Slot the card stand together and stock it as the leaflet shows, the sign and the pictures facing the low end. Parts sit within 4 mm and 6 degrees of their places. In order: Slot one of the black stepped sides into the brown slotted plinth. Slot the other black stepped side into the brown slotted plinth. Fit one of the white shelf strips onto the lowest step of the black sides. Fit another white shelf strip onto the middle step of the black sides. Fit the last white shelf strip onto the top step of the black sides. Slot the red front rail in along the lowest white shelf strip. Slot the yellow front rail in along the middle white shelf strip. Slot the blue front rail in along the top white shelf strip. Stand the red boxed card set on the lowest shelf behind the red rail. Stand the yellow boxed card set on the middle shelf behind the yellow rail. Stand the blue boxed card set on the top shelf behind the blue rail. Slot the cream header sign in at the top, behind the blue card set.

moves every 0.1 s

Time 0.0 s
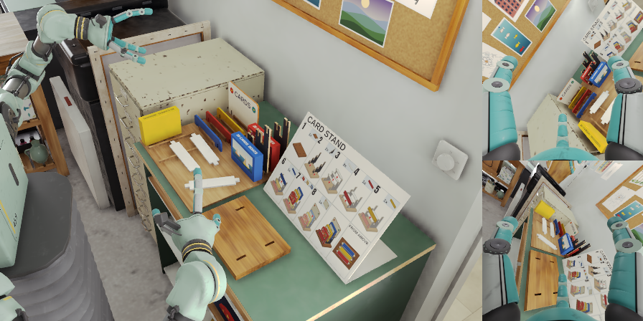C540 R474682425483511598595474519142t500418647i571541647m429541647e442706320 L433639544596526511505524403142t500582647i571459647m429459647e333675557

R499499499 L499498499
R499499493
R498499484
R497499469
R496498455
R495498444
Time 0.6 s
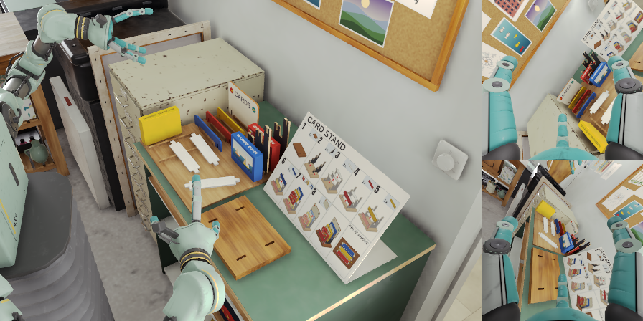C540 R473682418483512598595474519142t500418647i571541647m429541647e438705315 L433639544596526511504524403142t500582647i571459647m429459647e333675557

R495498437
R495499435
R495499435
R495499439 L499499499
R496498445e477498481
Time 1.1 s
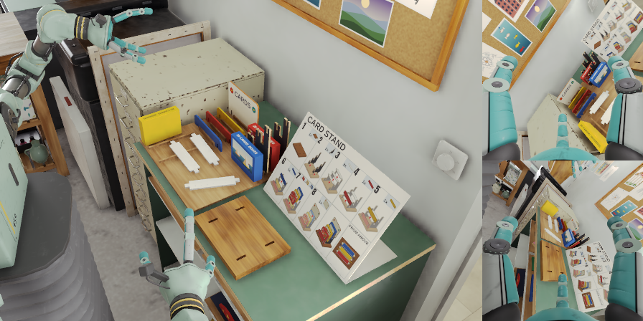C540 R472682392484512598595474519142t500418647i571541647m429541647e426699298 L433639544596526511504524403142t500582647i571459647m429459647e333675557

R496498456e484512496
R497499467e491522507
R498500479e496520510
hold
hold
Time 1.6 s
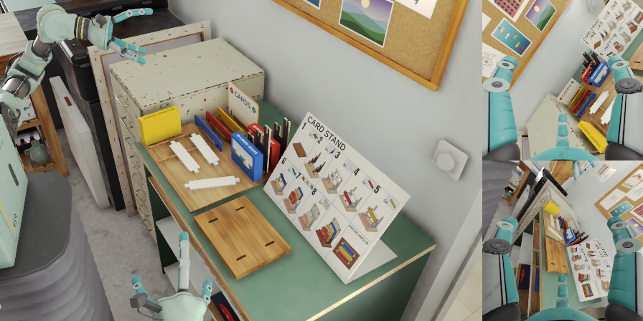C540 R471682379483511598595474519142t500418647i571541647m429541647e421704298 L433639544596526511504524403142t500582647i571459647m429459647e333675557

hold
hold
hold
hold
R498498499
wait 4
R499496500 L498496499
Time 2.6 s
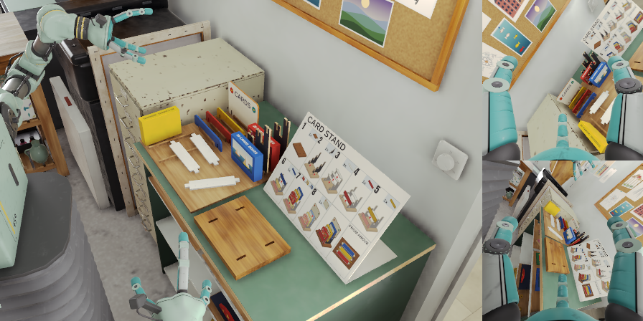C540 R471682379483511598595474519142t500418647i571541647m429541647e421704298 L433639544596526511504524403142t500582647i571459647m429459647e333675557

R499489500e501492502 L498490499e500490500
R499480499e501482502 L498480500e500480500
R499470499e501473501 L499470500e500471500
R498466499e502469500 L499465500e500465501
R498467499e502470500 L499466499e500466501
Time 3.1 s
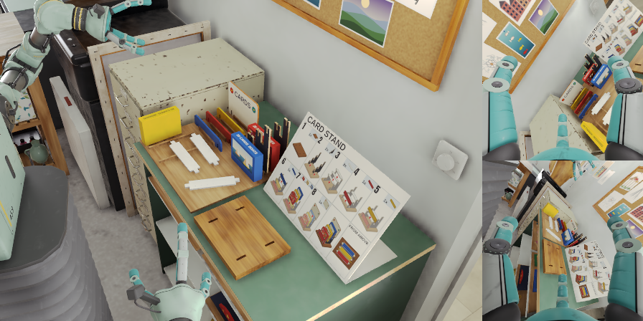C540 R471674379483512598595474519142t500418647i571541647m429541647e422697298 L433631544596526511505524403142t500582647i571459647m429459647e333667557

R499470500e501472501 L499470499e500470500
R499475500e500474502 L499476499e500476499
R499483500e499481502 L499484499e500485499
hold
L498497500
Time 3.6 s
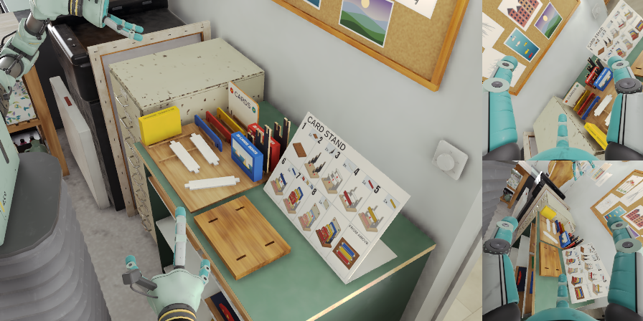C540 R471665379483512598595474519142t500418647i571541647m429541647e421688298 L433622544596526511504524403142t500582647i571459647m429459647e333658557

hold
hold
hold
hold
B501501498
B506508491
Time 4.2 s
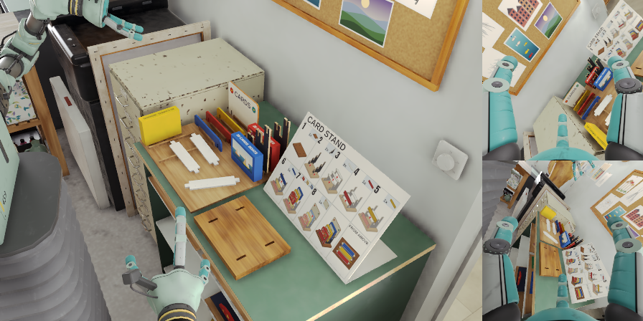C540 R471665379483511598595474519142t500418647i571541647m429541647e421688298 L433622544596526511504524403142t500582647i571459647m429459647e334658557

B515520479
B524531465
B531539455
B535545449
B537547447
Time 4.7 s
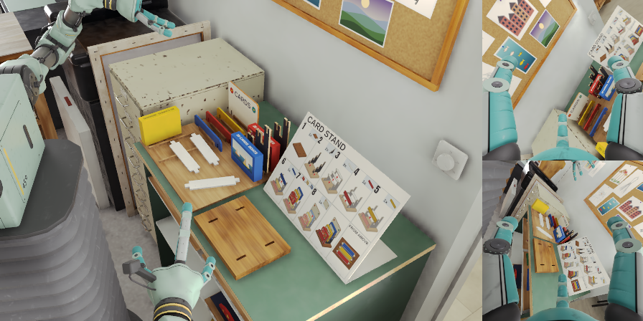C540 R474665383496512599596474507142t500418647i571541647m429541647e415688310 L459622552596526498492524403142t500582647i571459647m429459647e361658578

B536545449
B531539455
B524531465
B515520477
hold
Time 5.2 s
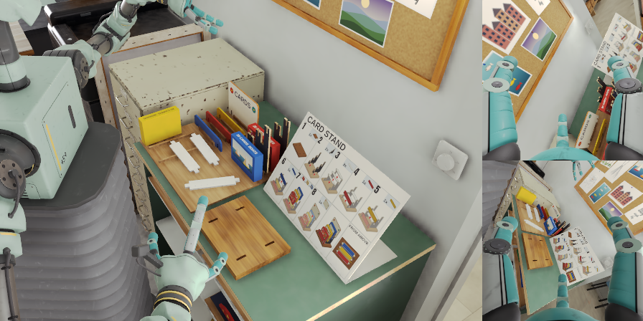C540 R480665388511512599596474493142t500418647i571541647m429541647e408687322 L489623557595527484478524405142t500582647i571459647m429459647e396657596

hold
hold
hold
hold
hold
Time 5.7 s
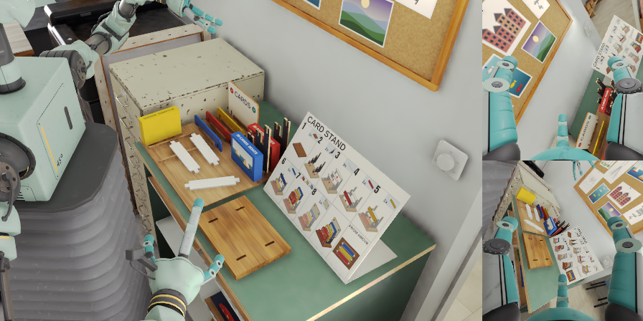C540 R478665386511511599596474492142t500418647i571541647m429541647e409688323 L488622555595526484477524406142t500582647i571459647m429459647e396658596

R501499502
hold
L496497498
hold
hold
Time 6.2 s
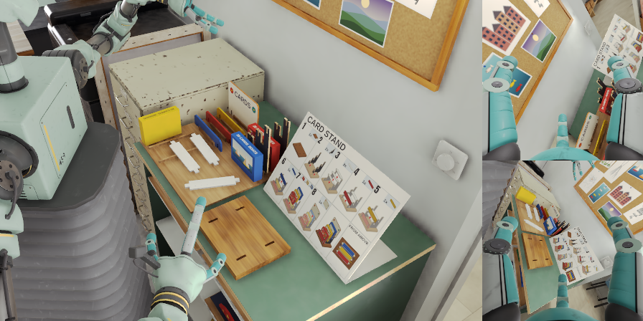C540 R478665387511511599596474492142t500418647i571541647m429541647e409688323 L488622556595526484477524406142t500582647i571459647m429459647e396658596

hold
hold
hold
L498499499
L498499497498501500500
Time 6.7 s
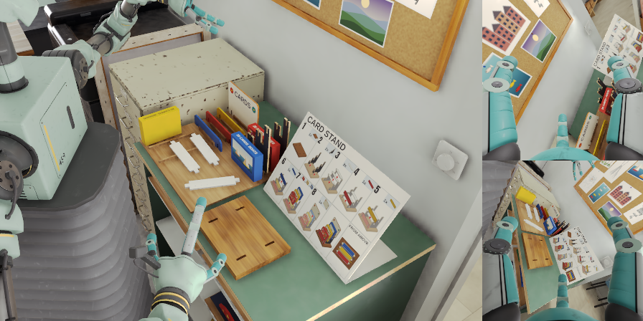C540 R479665387511512599596474493142t500418647i571541647m429541647e409688323 L489622556595527484477524406142t500582647i571459647m429459647e396658596

L499500494496502501500
L500500491493504501500
L500501487491505502500
L500501484489506503500
L500501480486507504500
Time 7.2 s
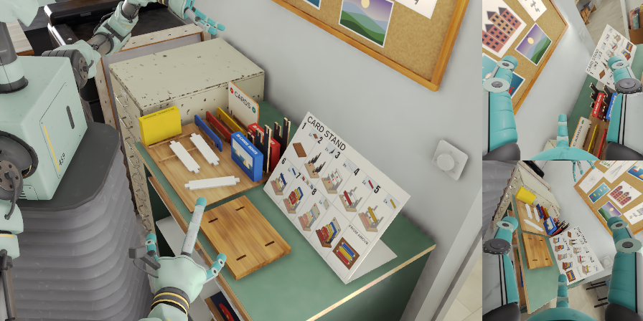C540 R479665387511512599596474492142t500418647i571541647m429541647e409688323 L489623552594527477472515405142t500582647i571459647m429459647e397658596

L500501477483509504500
L500500474480510505500
L499499472478511506500
L498498470475512508500
L496496468472512509500e505500499
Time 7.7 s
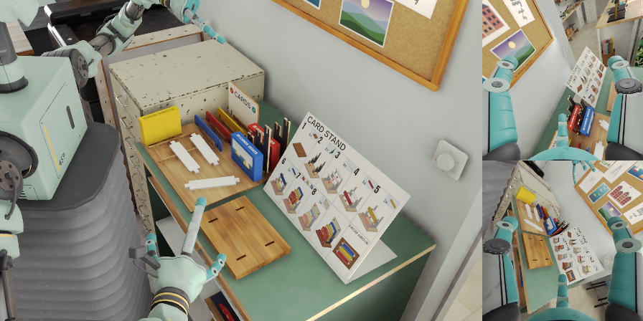C540 R479665387511512599596474492142t500418647i571541647m429541647e409687323 L489623541587525457460486410142t500582647i571459647m429459647e399659595

L495493467470513511500e507501499
L494490466467514512500e508499498
L494486466465514514500e511502498
L493483468462515516500e512502497
L493480470460515519500e511502498
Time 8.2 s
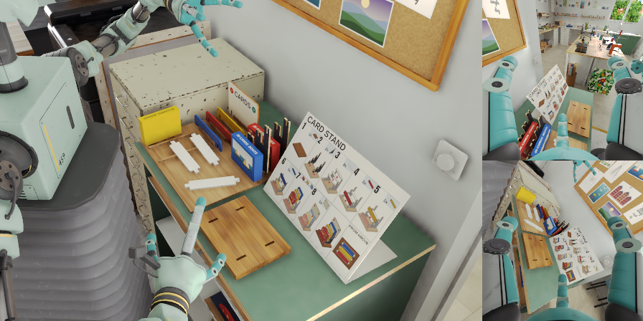C540 R479665387511512599596474492142t500418647i571541647m429541647e409688323 L487619526573514433452441435142t500582647i571459647m429459647e402659595

L493476473458516521500e510501498
L494473476457516524500e513500497
L495469481456516526500e513500497
L497468485455516528500e515500496
L501466490454516531500e514500497
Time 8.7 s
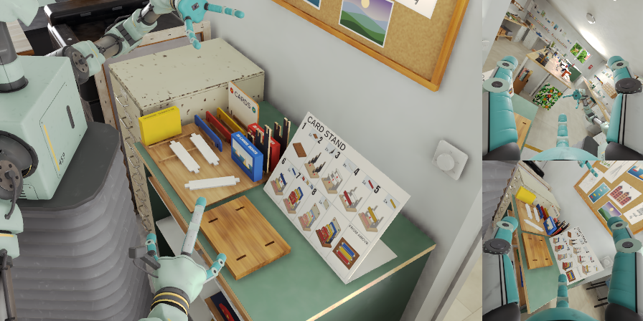C540 R479665387511512599596474492142t500418647i571541647m429541647e408687323 L485608516555489417472404493142t500582647i571459647m429459647e407659594

L505466494453517533500e515499497
L509466499453517535500e515497497
L513468503453517537500e514496497
L518471507453517539500e514495497
L522476510454517541500
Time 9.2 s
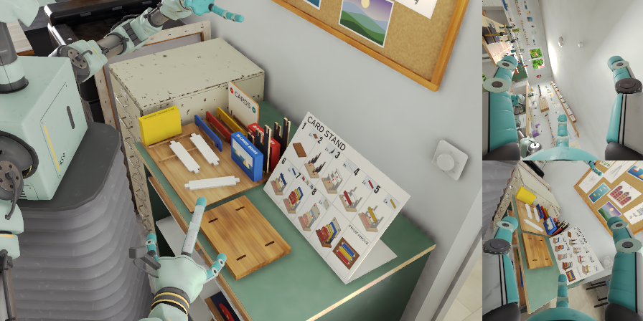C540 R479665387511512599596474492142t500418647i571541647m429541647e409687323 L489594516549461422525421555142t500582647i571459647m429459647e412657593

L527481513454516542500
L532487515455515543500
L536494516455514544500
L538503517456512545500
L540511518456510545500
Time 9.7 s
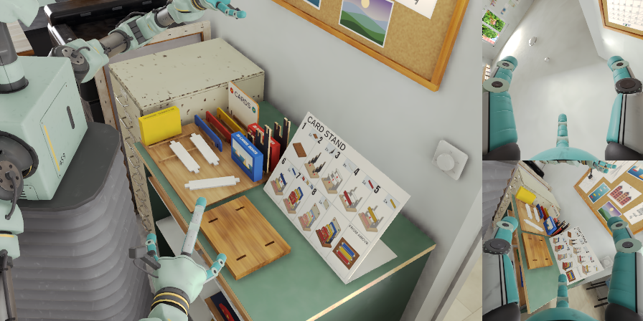C540 R479665387511512599596474492142t500418647i571541647m429541647e408688323 L503589522562450440568495574142t500582647i571459647m429459647e416654592

L541519519457508545500
L541528519458506545500
L540536520460503546500
L537544520462501546500
L533551519463498545500
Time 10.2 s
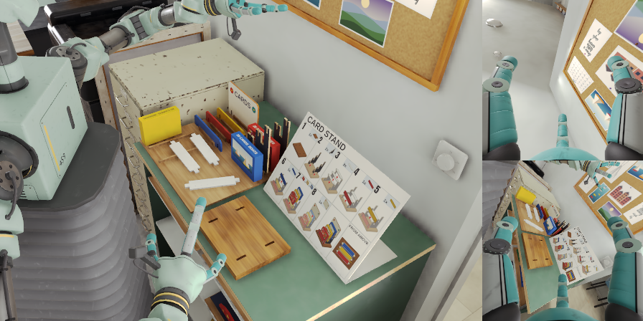C540 R479665387511512599596474492142t500418647i571541647m429541647e408688323 L521601530586469459549573547142t500582647i571459647m429459647e418648592

L527556518464496544500e505492499
L521560517466494543500e505491499
L515562516468492542500e503490500
L508563515471490541500e505490499
L502562513473489540500e505491499
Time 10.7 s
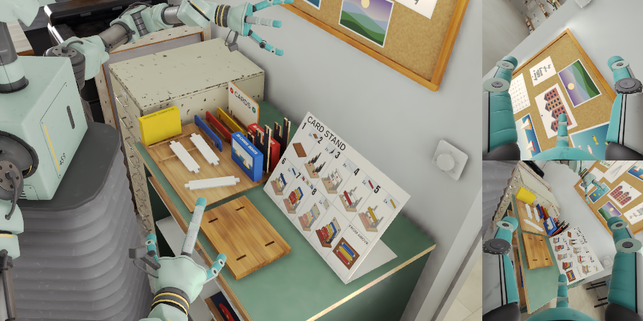C540 R479665387511512599596474492142t500418647i571541647m429541647e408687323 L531627538596509473493600505142t500582647i571459647m429459647e419645592

L496561512475488538500e505492499
L490558511477488537500e504493499
Re502499500 L486555509479487535500e503492499
L482551508481487533500e503493498
Re502499499 L480547507483487531500e503493499
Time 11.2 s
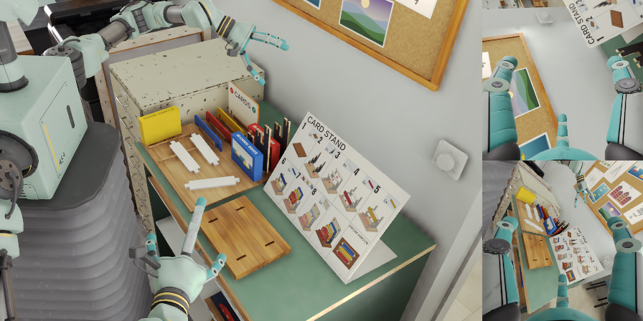C540 R479665387511512599596474492142t500418647i571541647m429541647e408687323 L527652542585548479448579469142t500582647i571459647m429459647e420641592

L478542507485487529500e502495499
L477537506487487526500e503494498
L477532505488488524500e502496499
L478527505490489521500e502496499
L479523504492490519500e502496499
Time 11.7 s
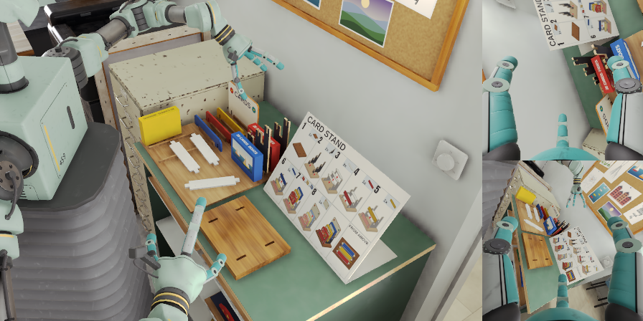C540 R479665387511512599596474492142t500418647i571541647m429541647e408687322 L518668545566572481431548446142t500582647i571459647m429459647e420639592

L481519503493491517500e502495499
L483515502495492514500
L486512502496494511500
L489508502497496509500
L492505501498497506500
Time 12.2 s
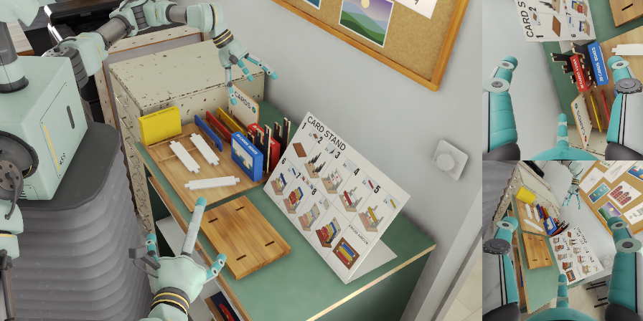C540 R479665387511512599596474492142t500418647i571541647m429541647e408687322 L512676546553583481430530435142t500582647i571459647m429459647e420638592

L495502501
hold
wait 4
L498498499
L497497499
hold
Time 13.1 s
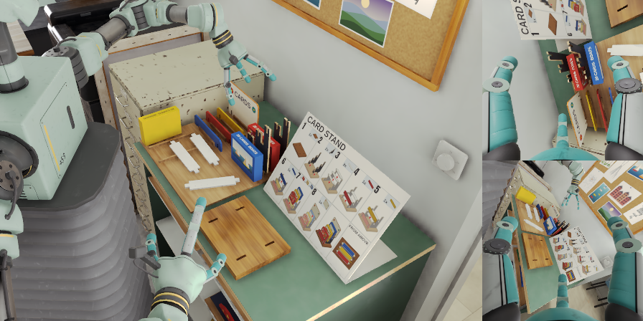C540 R479665387511512599596474492142t500418647i571541647m429541647e408687322 L510676546551584481430528434142t500582647i571459647m429459647e420638592

L498498500
hold
hold
L497496503t500492500i493504500m507504500
L494496505499500500500t500488500i489506500m511506500
L491506509496502500500t500489500i490506500m510506500
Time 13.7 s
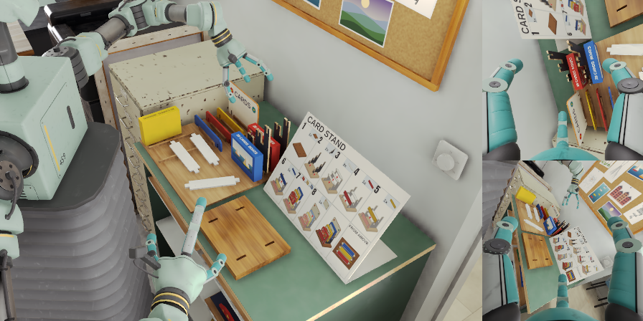C540 R479665387511512599596474492142t500418647i571541647m429541647e408687322 L509676547551584481430527434129t500573647i562464647m438464647e419638592

L490522511493504500500t500491500i491505500m509505500
L493542510488507500500t500494500i490506500m510506500
L498554506484509499500t500495500i490506500m510506500
L504556500484509498500t500495500i491505500m509505500
L508551496486507498500t500493500i490506500m510506500
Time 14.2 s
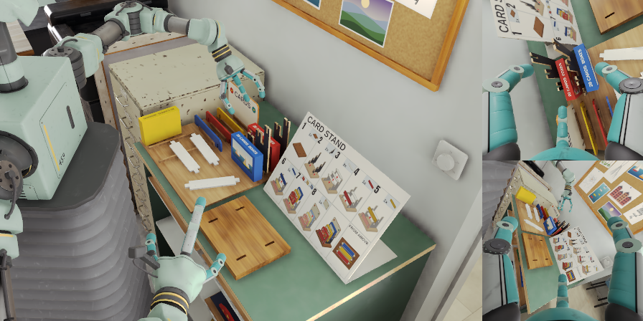C540 R478665387511512599596474492142t500418647i571541647m429541647e408687322 L508693549548578461424516438101t500563647i549472647m451472647e413643594

L509539493491505498500t500492500i490506500m510506500
L507527493t500492500i490506500m510506500
L504515494t500492500i490506500m510506500
Lt500492500i490506500m510506500
L499501499500500500500t500492500i489506500m511506500
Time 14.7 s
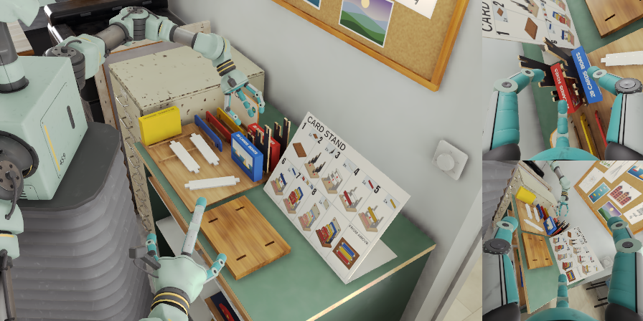C540 R479665387511512599596474492142t500418647i571541647m429541647e408687322 L511703547548575455422513439070t500550647i534480647m466480647e416647593

Lt500489500i489506500m511506500
Lt500488500i489506500m511506500
Lt500488500i495503500m505503500
Lt500487500i495503500m505503500
Lt500487500
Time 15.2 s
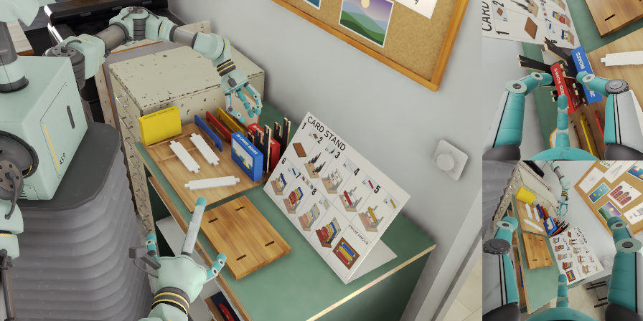C540 R479665387511512599596474492142t500418647i571541647m429541647e408687322 L511703547548575455422513439041t500532647i523487647m477487647e416647593

Lt500497499i494504498m506504498
Lt500490496i485509493m515509493
Lt500496499i496502499m504502499
Lt500490498i492504497m508504497
L501503498t500501502i508495503m492495503
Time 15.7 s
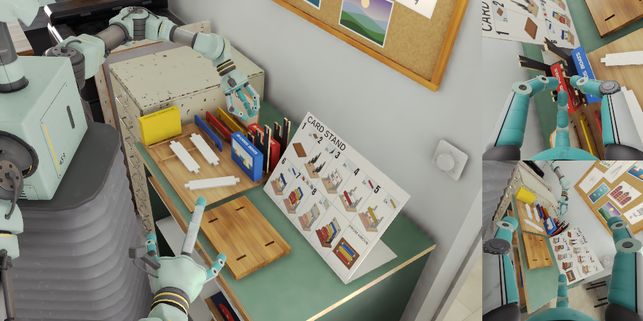C540 R479665387511512599596474492142t500418647i571541647m429541647e408687322 L511703547548575455422513439018t500521645i513492644m487492644e416647593

L504510495
L507518492
L510524489e518506493
L512528488
L513530487
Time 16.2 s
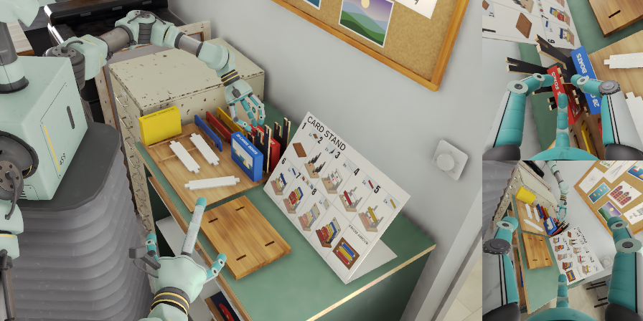C540 R479665387511512599596474492142t500418647i571541647m429541647e408687322 L515712543547575455422513439032t500524647i521488646m479488646e421649591

L511528487
L506524486
L502517488
L499509493
hold
